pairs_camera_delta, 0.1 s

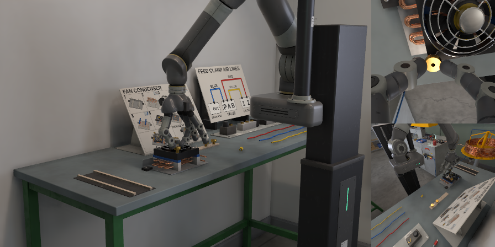R -30 67 1592, 0 98 18, 81 -11 58, 16, tips 0 -20 175, 30 104 172, 0 19 177, -30 105 172. Base. Camera 466, 0 -98 -18

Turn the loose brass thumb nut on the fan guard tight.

position x=+1 y=+1 z=+0 rotation rx=+0.0 ry=-0.5 rz=-0.4 grip=-15 thumb thumb_x=+0 thumb_y=+2 thumb_z=-1 index index_x=+0 index_y=+0 index_z=+0 middle middle_x=+0 middle_y=-2 middle_z=+0 ring ring_x=+0 ring_y=+1 ring_z=-1 | base forward=+0 left=+0 turn_left=+0.0
